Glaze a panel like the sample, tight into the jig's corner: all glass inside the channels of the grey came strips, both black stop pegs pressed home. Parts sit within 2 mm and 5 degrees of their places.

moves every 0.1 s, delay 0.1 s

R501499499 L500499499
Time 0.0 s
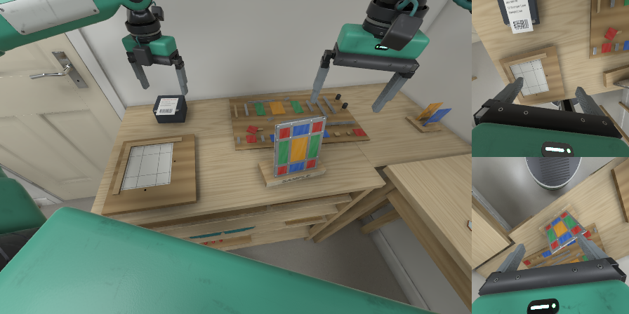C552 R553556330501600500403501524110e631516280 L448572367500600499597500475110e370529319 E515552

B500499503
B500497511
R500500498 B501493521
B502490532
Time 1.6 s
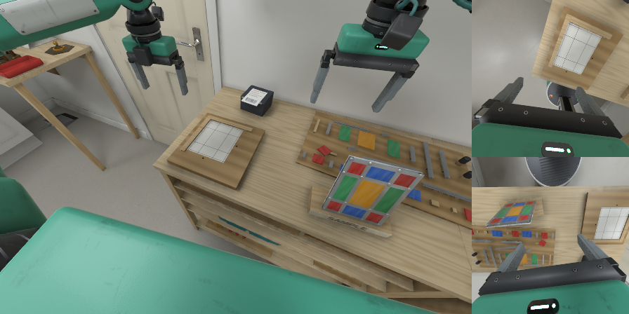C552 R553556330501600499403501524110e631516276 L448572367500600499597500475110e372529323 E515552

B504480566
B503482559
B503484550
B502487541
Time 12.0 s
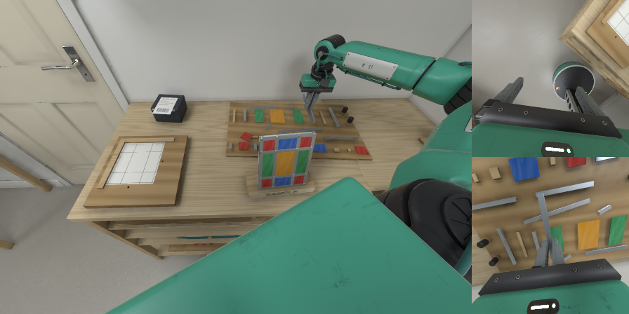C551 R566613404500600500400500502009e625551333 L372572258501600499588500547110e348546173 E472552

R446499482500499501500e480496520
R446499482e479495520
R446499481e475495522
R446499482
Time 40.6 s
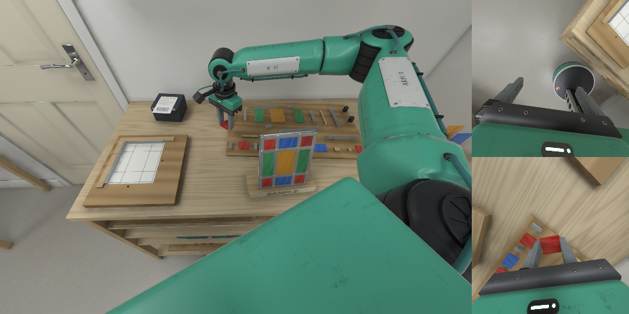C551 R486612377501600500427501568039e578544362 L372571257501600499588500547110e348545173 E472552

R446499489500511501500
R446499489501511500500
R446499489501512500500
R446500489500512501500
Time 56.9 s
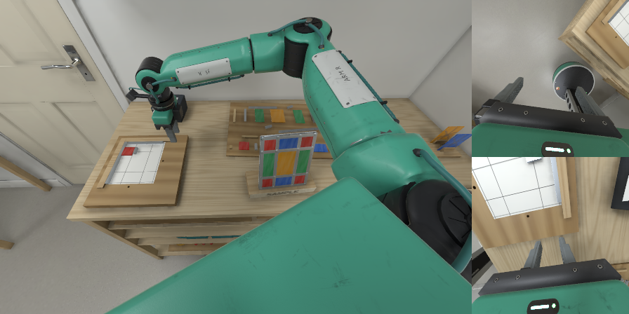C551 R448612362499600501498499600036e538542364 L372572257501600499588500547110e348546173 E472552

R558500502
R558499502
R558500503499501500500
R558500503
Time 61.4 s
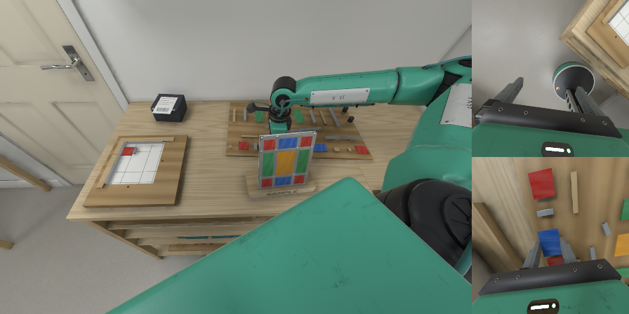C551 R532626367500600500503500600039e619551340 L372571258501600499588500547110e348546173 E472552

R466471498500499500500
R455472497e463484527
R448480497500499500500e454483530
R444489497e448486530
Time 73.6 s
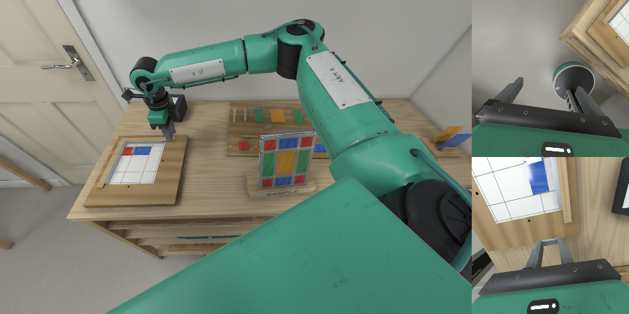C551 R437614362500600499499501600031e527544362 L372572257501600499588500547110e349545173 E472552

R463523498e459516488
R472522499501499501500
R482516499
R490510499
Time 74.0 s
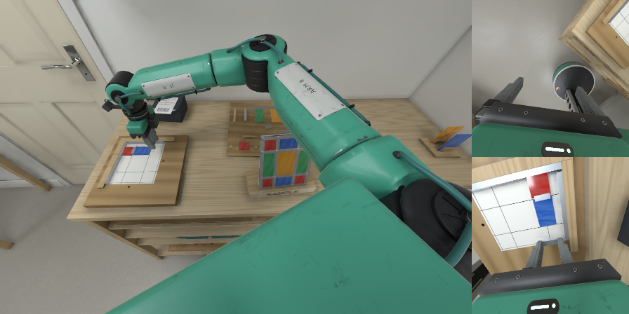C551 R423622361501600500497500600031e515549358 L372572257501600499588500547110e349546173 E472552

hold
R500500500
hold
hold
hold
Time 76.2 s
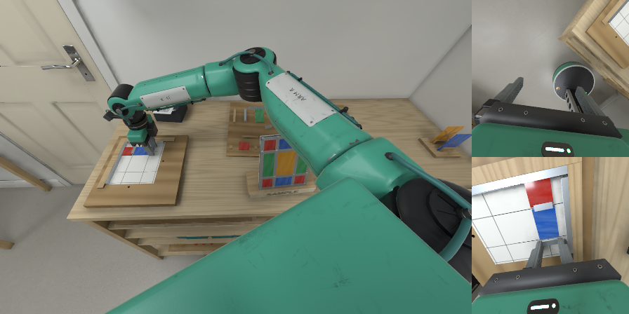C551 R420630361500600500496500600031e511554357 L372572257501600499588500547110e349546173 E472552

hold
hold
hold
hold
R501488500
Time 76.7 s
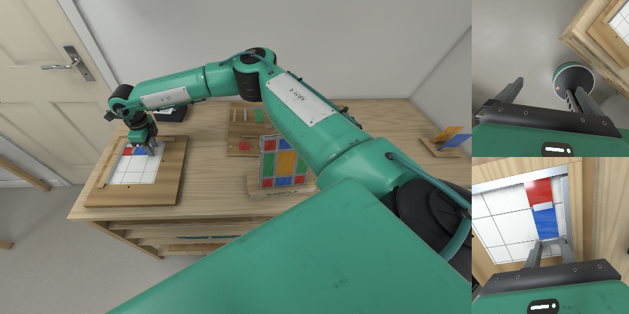C551 R420630361500600500496500600036e512554357 L372572257501600499588500547110e349546173 E472552

R503477500
R512472500
R523474500500501501500
R537474503
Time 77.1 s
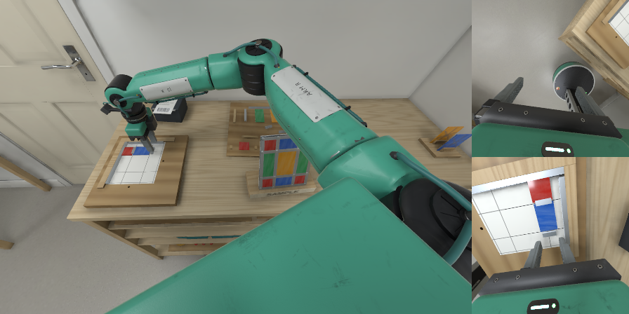C551 R423622361500600500496500600036e514550358 L372572257501600499588500547110e349546173 E472552

R547476504500501500500
R554482505
R558489504e553490509
R559495504499501499500e554492506
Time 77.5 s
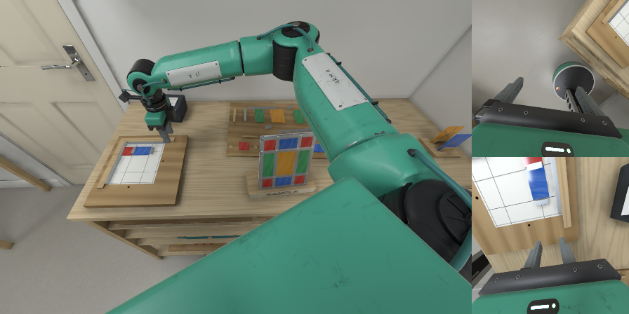C551 R442613363499600501497499600036e532544363 L372572257501600499588500547110e348546173 E472552

R560498504
R560500505500501500500
R560500505500501500500
R560500505
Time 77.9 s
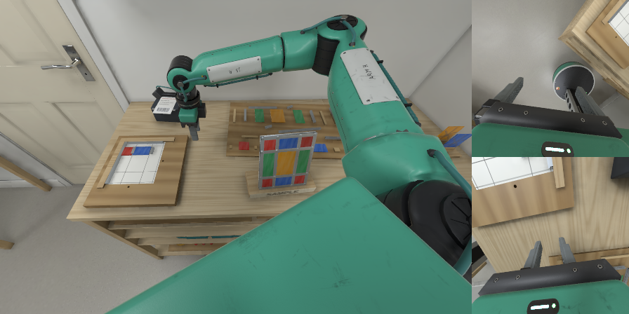C551 R466613365499600501499499600036e556541365 L372572257501600499588500547110e348546173 E472552

R559502504499501499500
R559506504e552504488
R556511504500501499500e549505486
R549513504e542507486
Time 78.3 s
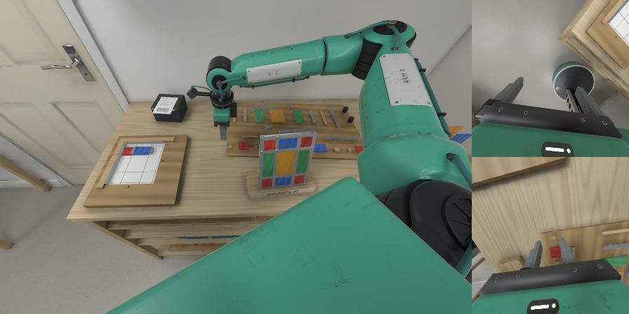C551 R491614367499600500500500600036e580543361 L372572257501600499588500547110e348546173 E472552

R539514502500501500500e534507487
R527511502e521507491
R517506501500501500500e514506494
R508502500e504503498
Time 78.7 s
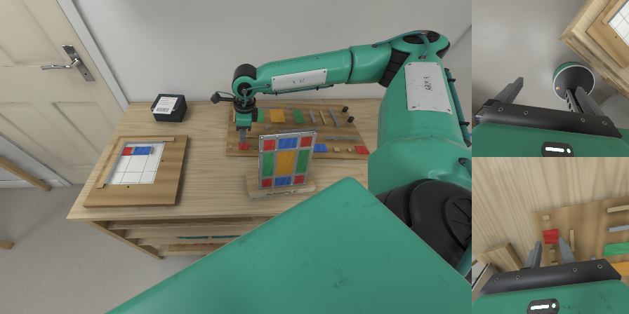C551 R505620369499600500501500600036e595545355 L372571257501600499588500547110e348546173 E472552

hold
hold
hold
hold
hold
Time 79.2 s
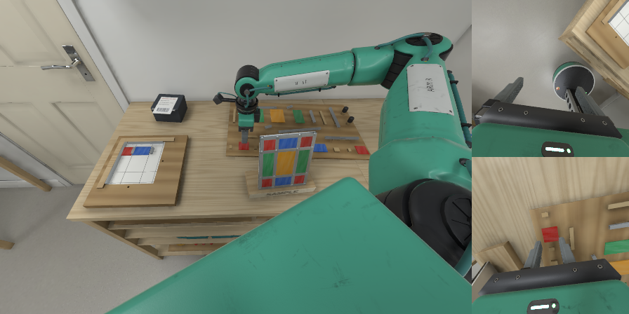C551 R506620369500600500502500600036e597546355 L372572257501600499588500547110e348546173 E472552

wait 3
R500509500500500500514
R500518500
R501522499500501499500
R501520499
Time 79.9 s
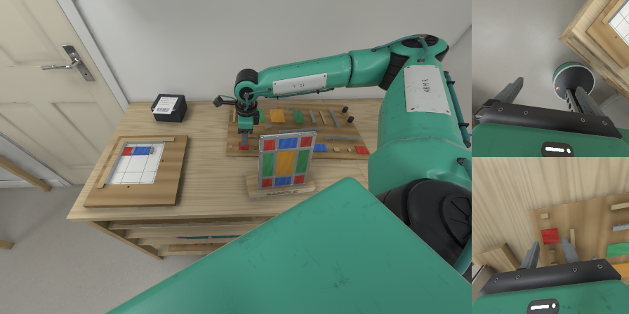C551 R506625369500600500502500600050e596548355 L372572257501600499588500547110e348546173 E472552

R501516499
R501512499
hold
R500501499
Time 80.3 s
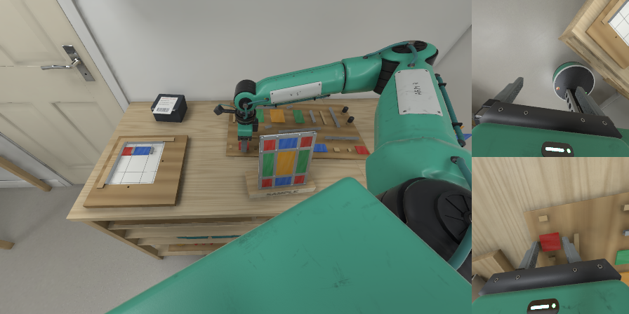C551 R506631369501600500503500600050e595550356 L372572257501600499588500547110e348546173 E472552

hold
hold
R501500500500500500482
hold
hold
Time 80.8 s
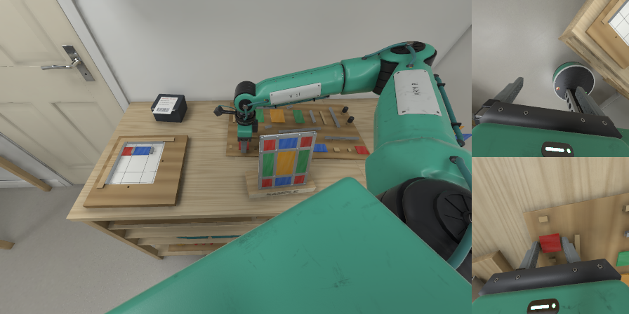C551 R506632369500600500503500600040e595551356 L372572257501600499588500547110e348546173 E472552

R501499499
hold
R501499499500500501490
hold
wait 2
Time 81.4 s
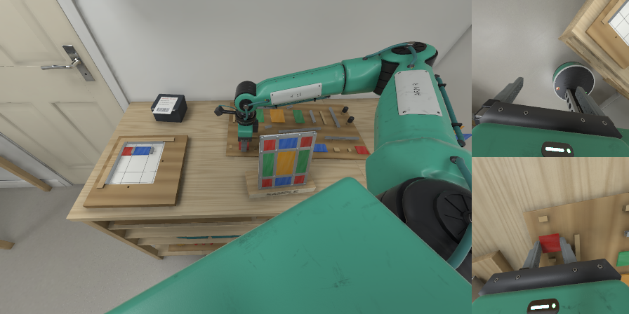C551 R506632369500600500503500600039e595551356 L372572257501600499588500547110e348546173 E472552

R500489500
R499478500e497489500
R492471499
R482471497500499500500
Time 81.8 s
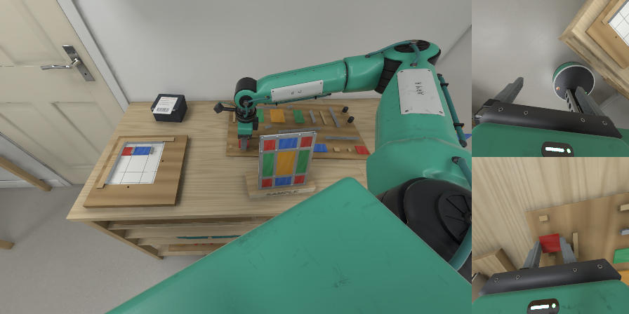C552 R506627369500600500503500600039e595549355 L372571257501600499588500547110e348546173 E472552

R469472496
R458473496
R450479495500499500500
R446488494e446491514
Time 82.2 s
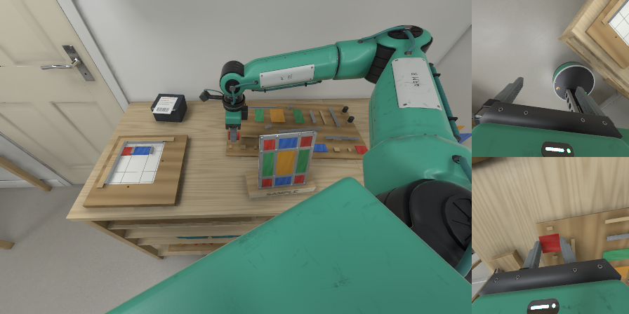C551 R494616368500600500502500600039e585543359 L372571258501600499588500547110e348546173 E472552

R445495494500499500500e443495512
R445498494e443499509
R445499494500499501500e444502506
R445499495e444501502
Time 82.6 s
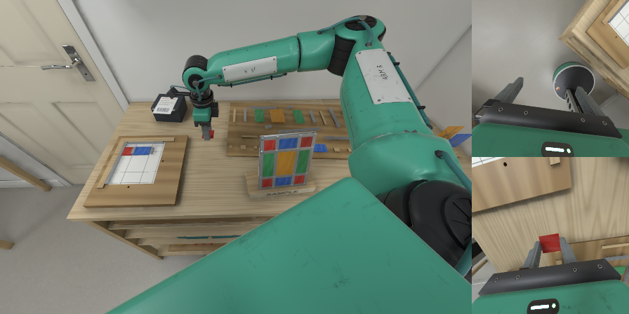C551 R471613365501600500500500600039e563541364 L372572257501600499588500547110e348546173 E472552

R444500495500499501500
R446504495
R448511495501499501500
R452519495501499501500
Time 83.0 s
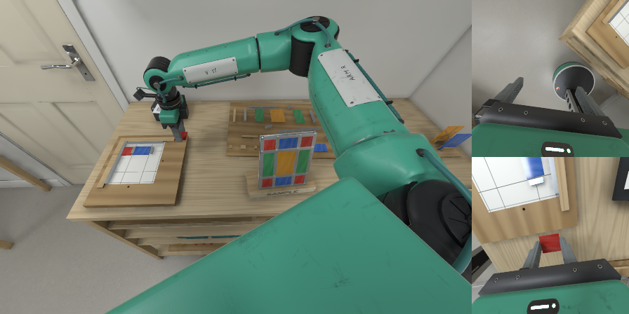C551 R447613363501600499499501600039e539542364 L372572257501600499588500547110e348546173 E472552

R461523496
R470523497500499501500
R481517498
R489510499501499501500
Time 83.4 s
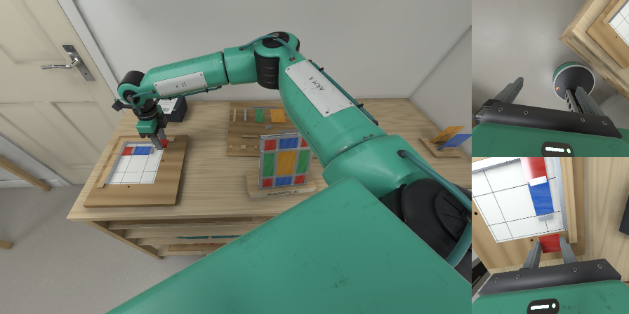C551 R430622361500600499498501600039e522549361 L372572257501600499588500547110e349546173 E472552

R496504500
R500501500
hold
hold
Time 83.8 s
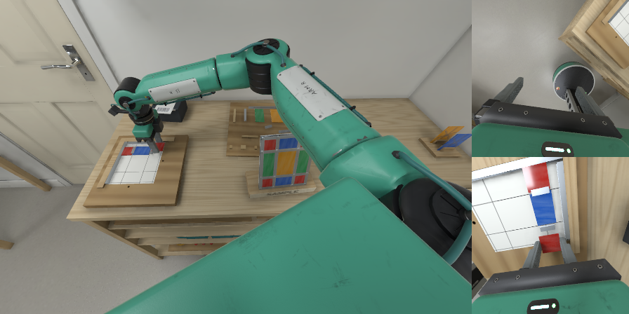C551 R426625361500600500497500600039e518551360 L372571257501600499588500547110e349546173 E472552

R501504500
R501509499
R501511499
R500509499
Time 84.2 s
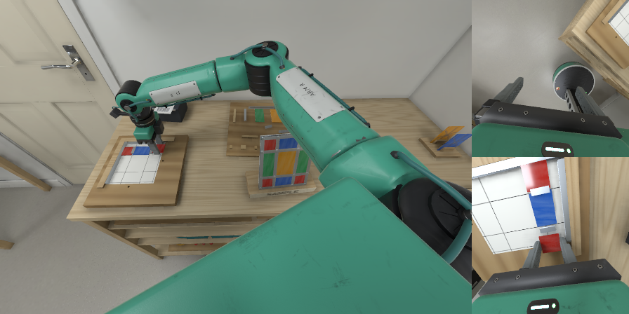C551 R426628361500600500497500600039e518552359 L372572257501600499588500547110e349546173 E472552

R498505499
R496501499
R495499500
R496499500
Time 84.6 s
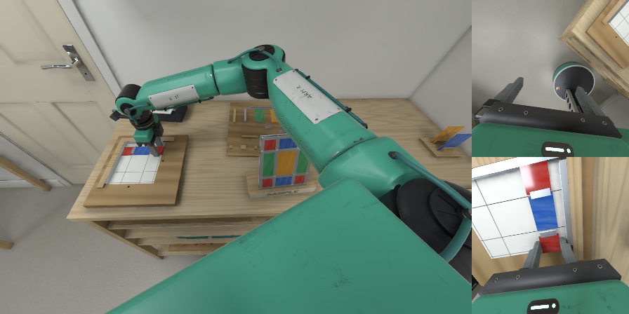C551 R425630361500600500497500600039e517553359 L372572257501600499588500547110e349546173 E472552

R496499500
R496499499
hold
hold
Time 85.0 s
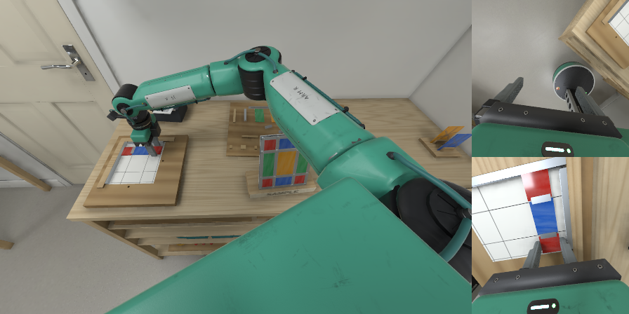C551 R422630361500600500497500600039e514554358 L372572257501600499588500547110e349546173 E472552

hold
R502499500500500500510
R501499500500500500506
hold
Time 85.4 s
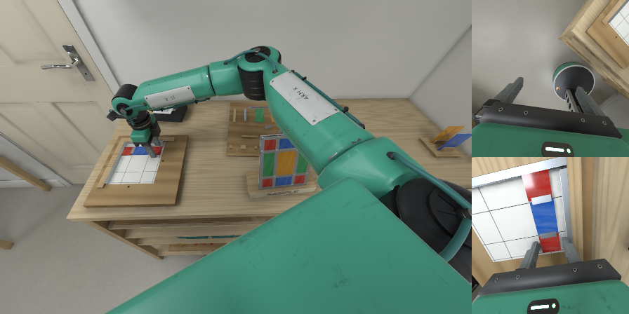C551 R422630361500600500497500600048e514554358 L372572257501600499588500547110e349546173 E472552

hold
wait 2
R502488500
R504478500
R511474500
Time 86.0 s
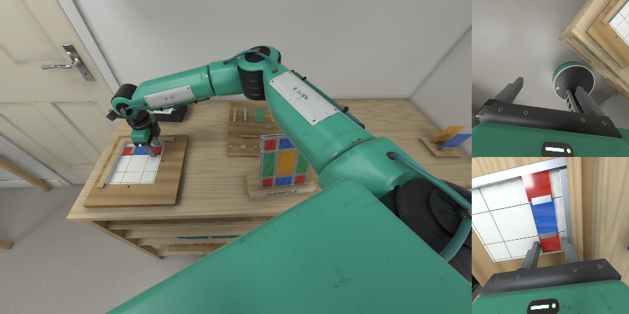C552 R422627361500600500497500600045e515552358 L372572257501600499588500547110e349546173 E472552

R520476501
R532475503
R543476504e539481510
R551481505
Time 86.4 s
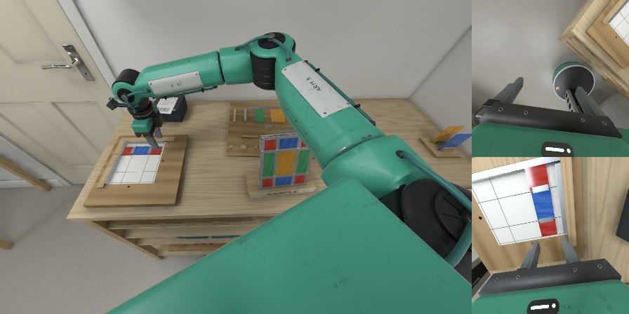C551 R430618362500600500497500600045e523547361 L372572257501600499588500547110e349546173 E472552

R554487505499501499500
R556494505
R557497505
R557499505
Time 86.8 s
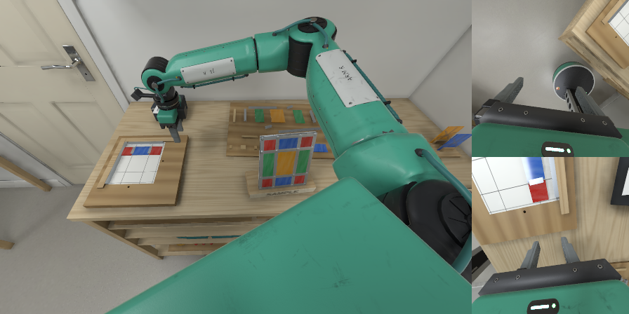C551 R451613364500600500498500600045e544542364 L372572257501600499588500547110e348546173 E472552

R557499505500501500500
R556500505e551500495
R556500505e550500492
R556500505e550501489
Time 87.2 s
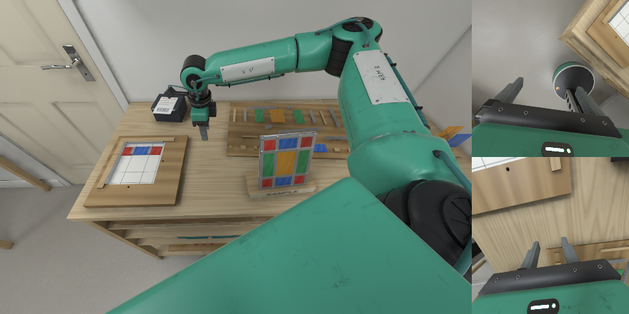C552 R474613366499600500499500600045e567542364 L372572257501600499588500547110e348546173 E472552

R557500505e553502485
R557499505
R556499505500501499500
R556499505
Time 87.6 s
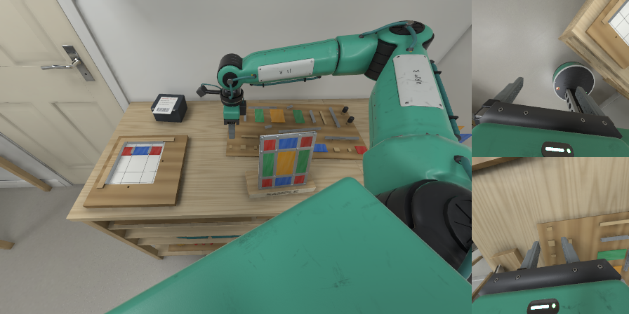C551 R500613369499600500499500600045e595543355 L372571257501600499588500547110e348546173 E472552

R556500504
R556499504
R556499505500501500500
R556499505e540506467
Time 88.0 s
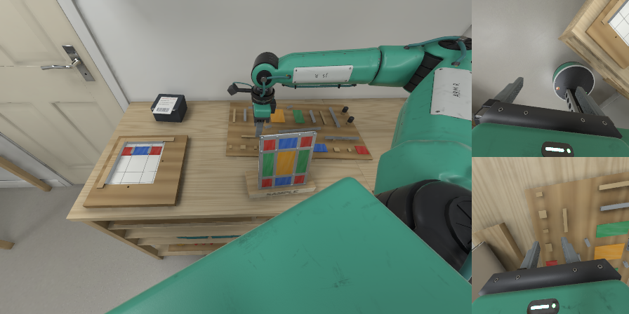C551 R521613371500600500499500600045e610546346 L372571257501600499588500547110e348546173 E472552

R555500505
R555499505
R556500505500501499500
R556500504
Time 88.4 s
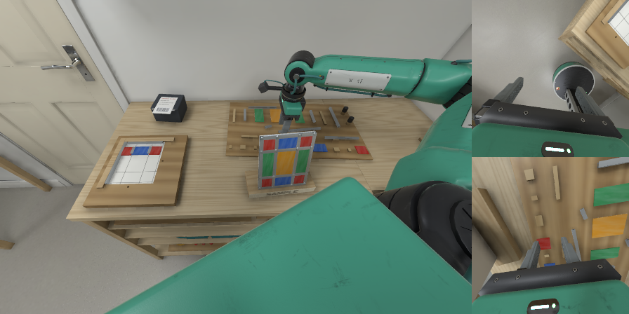C551 R543613374499600500500500600045e627550332 L372571258501600499588500547110e348546173 E472552

R556500504
R556499504
R555499505500501499500
R555500505
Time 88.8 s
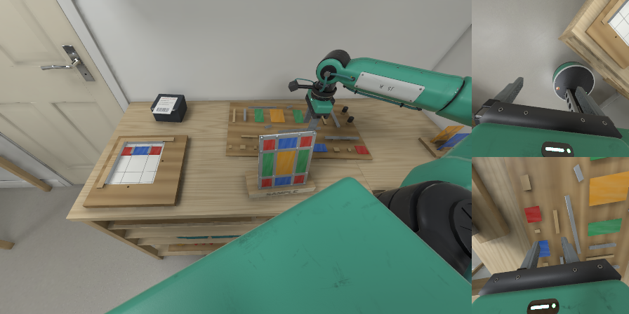C551 R567613376499600500501500600045e639556316 L371571258501600499588500547110e348546173 E472552

R555502505
R554506504e510511474
R551510504500501500500
R544512504
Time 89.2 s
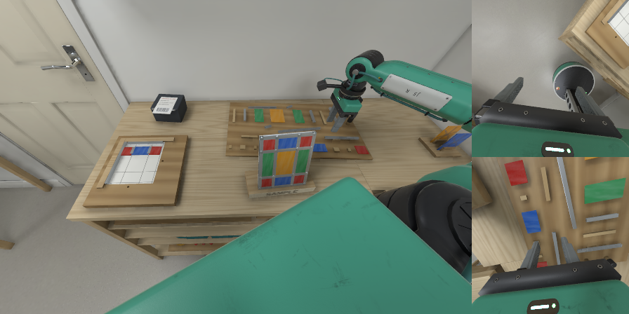C551 R592615379500600500502500600045e645561301 L371571258501600499588500547110e348546173 E472552

R536512502
R524508501
R515505500
R507502500
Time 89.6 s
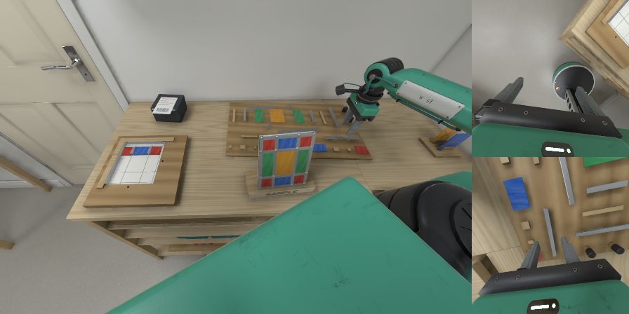C551 R605619381499600499502501600045e647562296 L371572258501600499588500547110e348546173 E472552

hold
hold
hold
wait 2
R499499499
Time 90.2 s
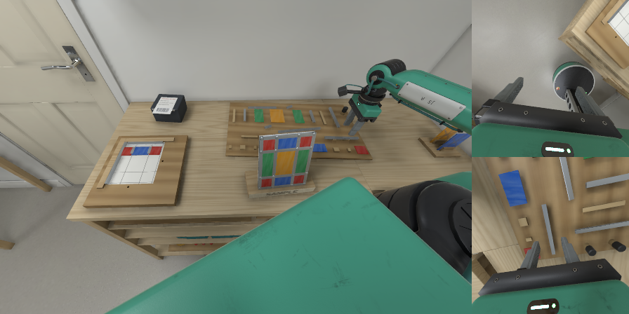C551 R607620381500600500503500600045e647562296 L371572258501600499588500547110e348546173 E472552

hold
hold
hold
R498508498500500500475
R495517497
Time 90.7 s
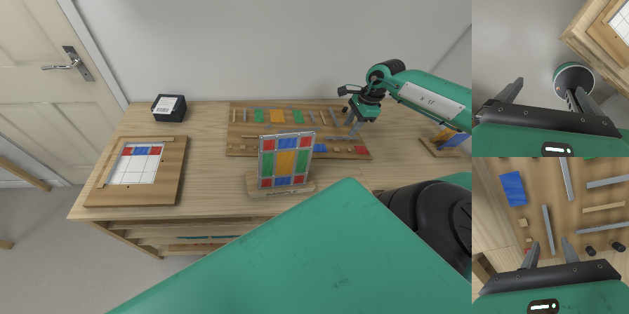C551 R606620381500600500503500600045e647562296 L371572258501600499588500547110e348546173 E472552

R496521498e499501503
R498519499e499501503
R499515499e499500503
R499511498e499501502
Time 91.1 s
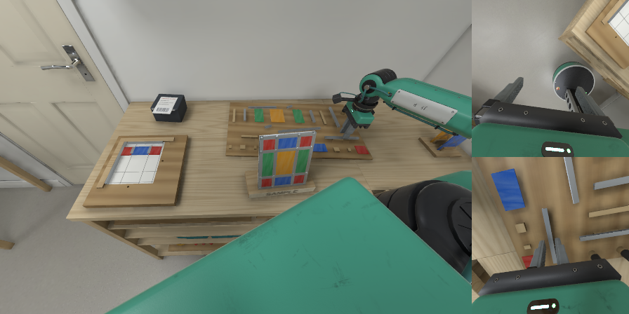C551 R605629380500600499503501600020e646562297 L371571258501600499588500547110e348546173 E472552

R500506499e500501500
Re500498501
hold
hold
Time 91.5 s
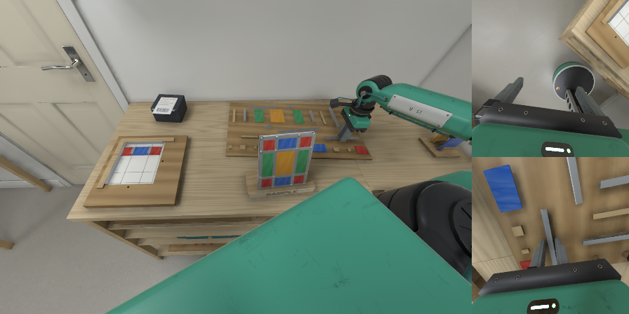C551 R605631380500600499503501600020e646561298 L371571258501600499588500547110e348546173 E472552

R500498499500500499480
hold
hold
hold
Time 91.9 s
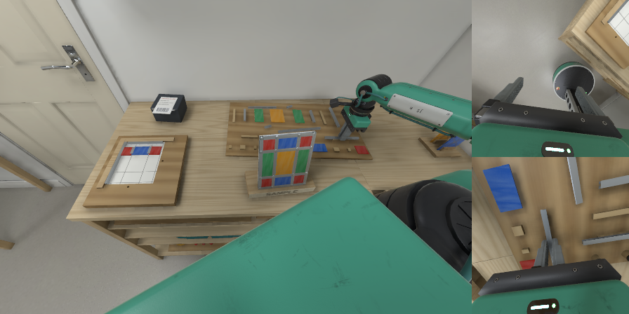C551 R605631380501600499503501600009e646561298 L371571258501600499588500547110e348546173 E472552

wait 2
R499488499
R498475499
R492464498
R483462496
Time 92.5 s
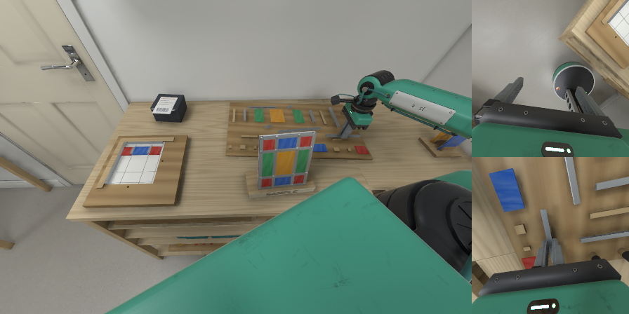C551 R604625380501600500503500600009e646561297 L371571258501600499588500547110e348546173 E472552

R470467495500500500500e497501509
R460476494
R451487493500499500500
R446495491
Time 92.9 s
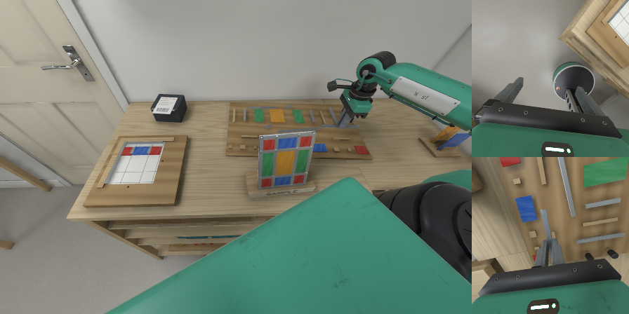C551 R593613379501600500503500600009e645561301 L371571258501600499588500547110e348546173 E472552

R444498491
R444499491500500501500
R444499491
R443499491500499501500
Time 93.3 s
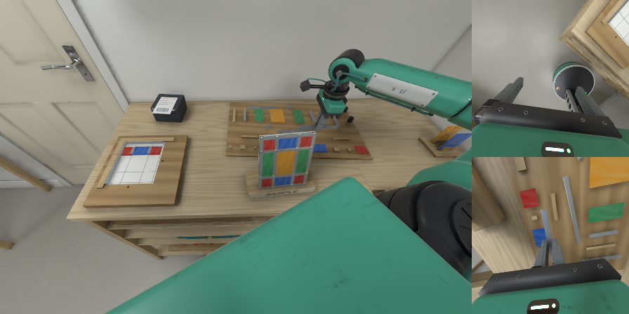C551 R570612375501600500502500600009e640557313 L371571258501600499588500547110e348546173 E472552

R443499491
R444499491e471485538
R443499491e468484539
R443498491e461484540
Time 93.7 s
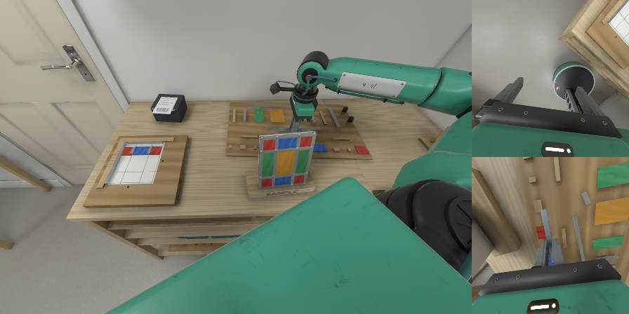C551 R544612371501600500501500600009e626550333 L372572258501600499588500547110e348546173 E472552

R444499491500499501500e458486538
R444499491
R444499491
R444499491
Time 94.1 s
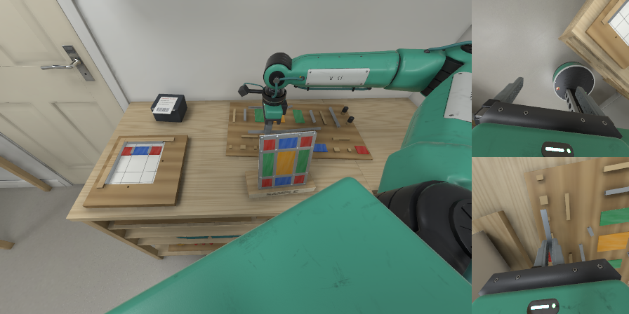C551 R520612367501600500500500600009e608544348 L372571258501600499588500547110e348546173 E472552

R444499491
R445500491e447491525
R444499491500499501500
R444498491
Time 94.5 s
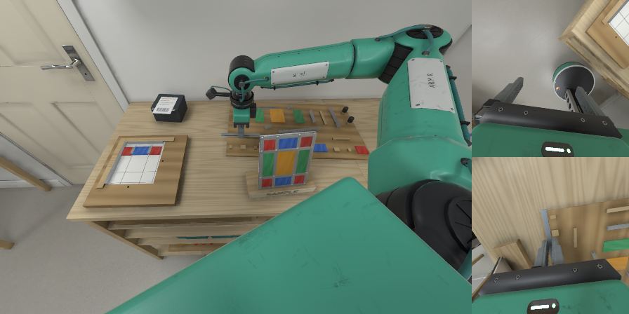C552 R499612364501600500500500600009e591542357 L372572257501600499588500547110e348546173 E472552

R444499491
R444499491
R444499491
R445499491501499500500e443499505
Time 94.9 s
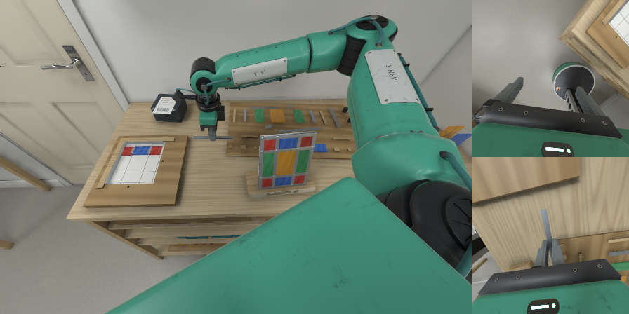C551 R472612360501600500499500600009e562541364 L372572257501600499588500547110e348546173 E472552

R446499492e443497501
R445499492
R445499491500500501500
R445499491500499501500
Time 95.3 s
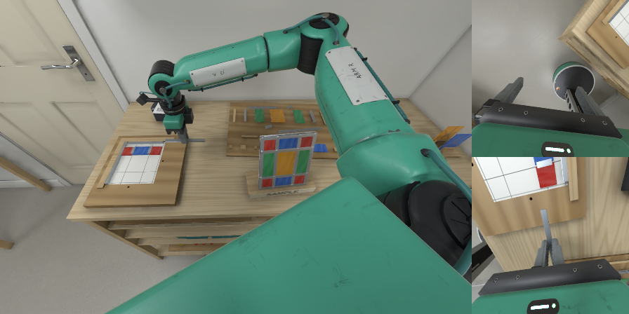C551 R452612357501600500499500600009e543540364 L372572257501600499588500547110e348546173 E472552

R445499492
R446501492
R448506492
R453513493
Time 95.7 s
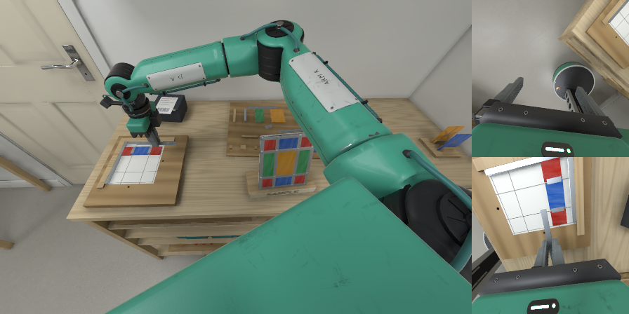C551 R428613353501600500498500600009e521543360 L372572257501600499588500547110e349546173 E472552

R464522495
R476526497
R486522498500499501500
R494514500
